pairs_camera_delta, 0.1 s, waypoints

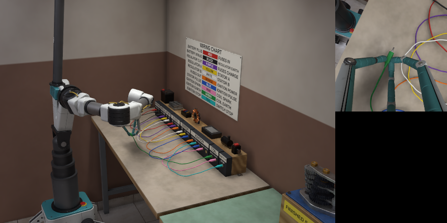R -213 137 2343, -11 76 64, 95 -11 30, 5, tips 0 -18 198, 5 1 200, -2 2 199. Base. Camera 997, 0 -94 -34

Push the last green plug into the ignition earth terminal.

position x=+18 y=-2 z=-15 rotation rx=-0.1 ry=+12.0 rz=+4.4 grip=+16 thumb thumb_x=+0 thumb_y=+17 thumb_z=-5 index index_x=-27 index_y=-13 index_z=-13 middle middle_x=+22 middle_y=-13 middle_z=-11 | base forward=+0 left=+0 turn_left=+0.0
